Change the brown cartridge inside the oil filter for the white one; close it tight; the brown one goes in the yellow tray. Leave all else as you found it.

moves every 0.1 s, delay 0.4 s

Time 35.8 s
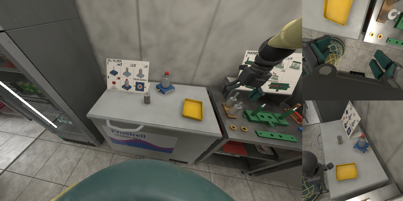C545 R609587347500600501597500477112e570453262

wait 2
R499499502500501500500
R500499505500502500500
R500499509500503499500e500502506
R500498512500505499500e500503508
R500498515500507499500e499504511
R499498519500508499500e499505513
R499497522500509498500e499506515
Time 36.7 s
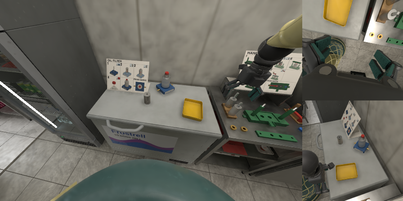C545 R609587349500600501597500475112e570454263

R498497525500510498500e498506517
R497498528500511498500e498508520
R496498531500512498500e497509521
R495498533500514498500e497510522
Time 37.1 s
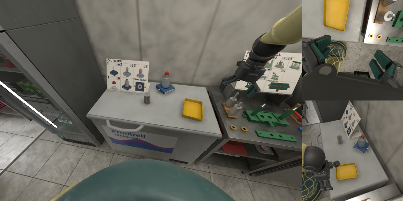C545 R609586356502600500593498464112e569455267

R494497535501515498500e497511523
R492498537501515498500e497512524
R490500539501516498500e496514526
R487501541502517498500e496515526
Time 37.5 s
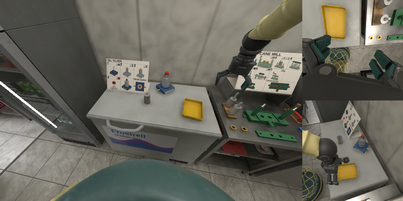C545 R607585369505600499585495448112e568459276

R485501542502518498500e496516526
R483501541502519498500e496517527
R481502542502519498500e495519527
R479504542503519498500e495520528
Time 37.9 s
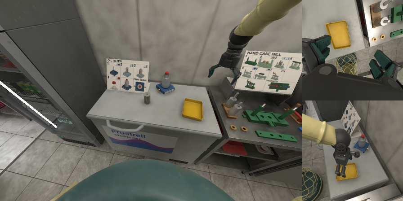C545 R603585386508600498570494429112e566464287

R477505542503520499500e495521527
R475505541503520499500e495522527
R473506540503520499500e494524527
R472507539503520500500e494524526
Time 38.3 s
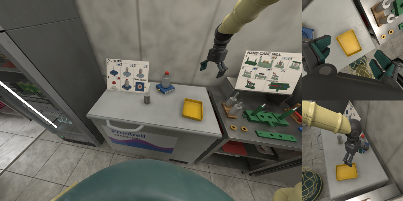C545 R595585404510599498546494411112e564472300

R471508537503521500500e494525525
R469509535504521500500e494525523
R469509533504520500500e494526522
R469508531503520501500e494526521
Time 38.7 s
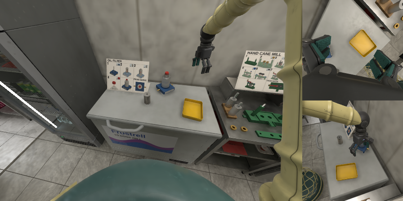C545 R583588422510599498516496401112e561483312

R469509529503520501500e494526520
R470510526503520501500e494525519
R471509523503519501500e494524517
R472508521503518502500e494523516
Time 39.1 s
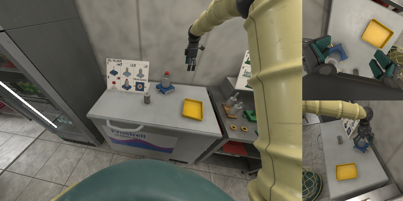C545 R570591437510600499484500401112e558494323

R472508519502518502500e493524515
R474508518502517502500e494524514
R476508515502516502500e495521512
R478507513501515502500e494520510
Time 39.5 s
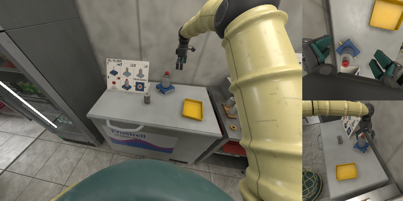C545 R556596448508600500455503411112e555506331

R480506511501514502500e494519509
R481506510501513502500e496517508
R484506508501512502500e496515507
R487504507501510501500e496513506
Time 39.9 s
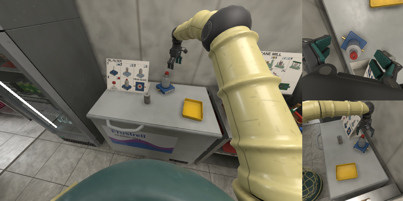C545 R545599456505600500433503426112e552517337

R488504505501509501500e497511506
R489503505500507501500e497510503
R491503503500505501500e498508503
R494502502500504501500
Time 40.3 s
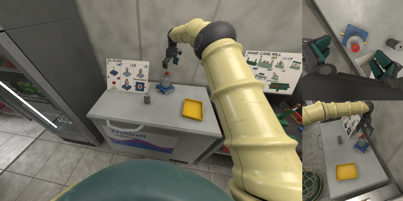C545 R538602460502600500420501440112e549525341

R497500501500503501500
R499500501
hold
hold
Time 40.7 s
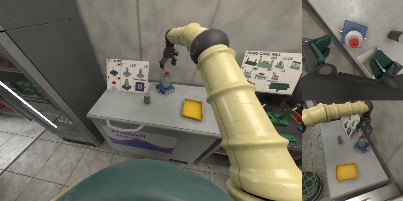C545 R533603461500600500414500449112e548530343

hold
hold
R501508496501500499460
R502517494501500499460
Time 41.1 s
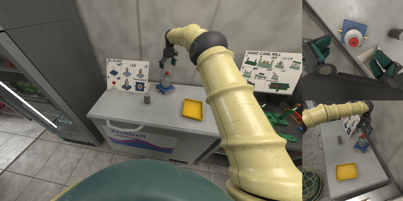C545 R533603462500600500413499450112e548531343

R502522494500500500460
R501523497500500500460
R500519499500500500476
R499512500
R500505499
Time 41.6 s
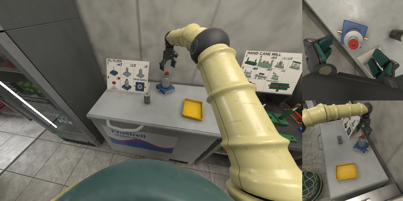C545 R533607461501600500413501450096e548529343

hold
hold
hold
R499500500500500500473
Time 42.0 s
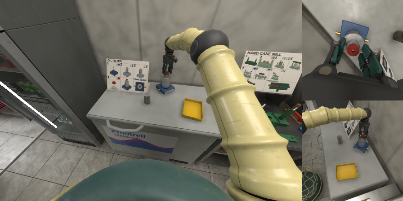C545 R533615460500600500413500450048e548530343

hold
hold
hold
hold
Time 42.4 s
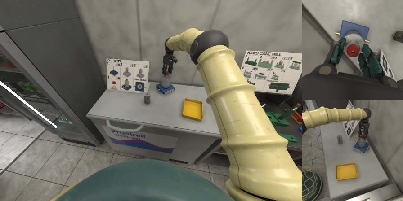C545 R534616460500600500413500450048e548530343

hold
R501499501500488500500
R501499501500474500500
R501499500500461500500
R500500500500451500500e514502502
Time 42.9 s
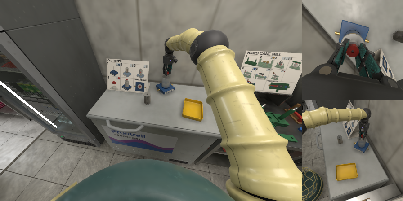C545 R533616460500600500413500450030e548530343

R500500500500447501500
R501500500500446501500
R500500500499447501500
R500500500499447501500
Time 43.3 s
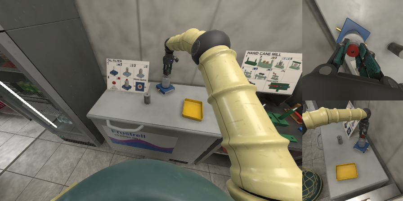C545 R533616460500600500436501423030e550530343

R500500500499446501500
R500500500499446501500e513508503
R500500500499447500500
R500500500499447500500
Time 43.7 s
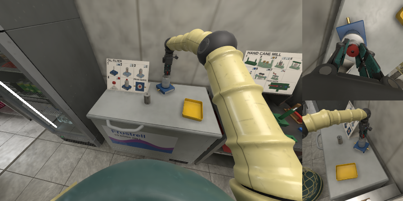C545 R533616460500600501512501401030e556531344

R500500500498447500500
R500500500498447500500e508511502
R500500500499446500500
R500500500499446500500
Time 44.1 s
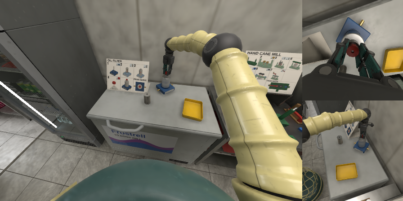C545 R533616460500600501580501441030e561533344

R500500500499447500500
R500500500499447500500e508509502
R500500500499447500500
R500500500499447500500
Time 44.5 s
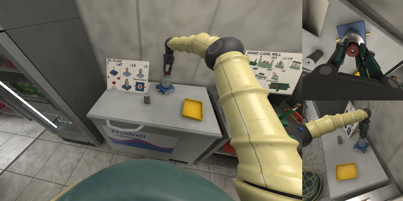C545 R533615460499600500598501518030e565536345

R500500500499446500500
R500500500499447500500
R500500500499448500500e506509502
R500500500499449500500
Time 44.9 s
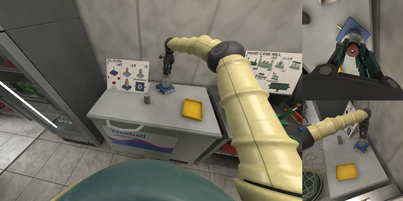C545 R533616460500600500555500584030e568539346

R500500500498449500500
R500500499498449500500
R500500499499449500500e505507502
R500500499499450500500
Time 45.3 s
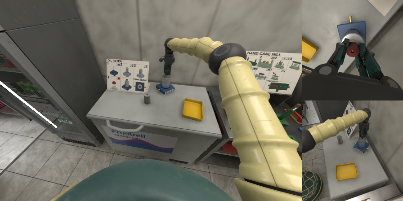C545 R533616460500600501467499595030e572542346

R500500499498456500500
R499500500499465499500
R499500500499478499500
R500500499499491499500
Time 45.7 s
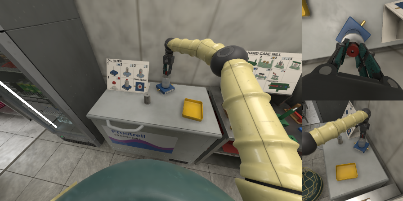C545 R534615460500600501410499545030e574544346

hold
hold
hold
R500500499499514499517e497503501
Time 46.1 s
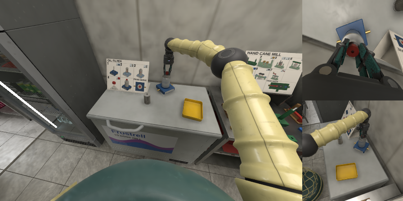C545 R533615460500600501400500503030e574545347

R499500499499529499500
R499500499499540499500e488491499
R499498500500548499500
R499498500501551499500
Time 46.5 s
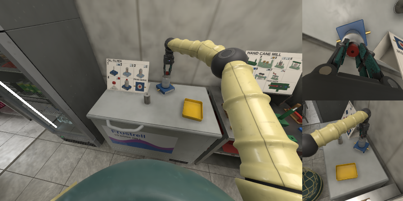C545 R533615460500600501400500504030e575545346

R501499500500552499500
R501500500500552500500
R500500500501552500500
R500499499500552499500e495496499
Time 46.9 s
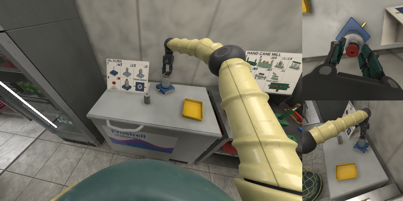C545 R533616460501600500423500564047e571542346

R500499499500552499500
R500500500500552500500
R499500500501552500500
R499499500501551499500
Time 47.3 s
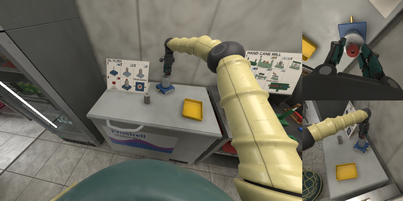C545 R533616459500600500491500600047e568539346

R500499500500548499500e495498498
R500499500500546500500
R501501500500546500500e498498499
R500499500500548500500
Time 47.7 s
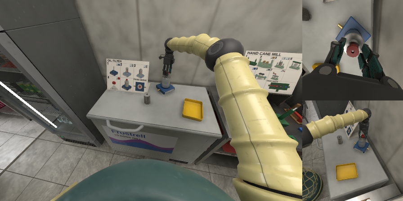C545 R533616459500600500565500576047e565537345

R499499500500551500500
R499499500501552499500
R500500500500552499500
R500499499500552500500e492496499
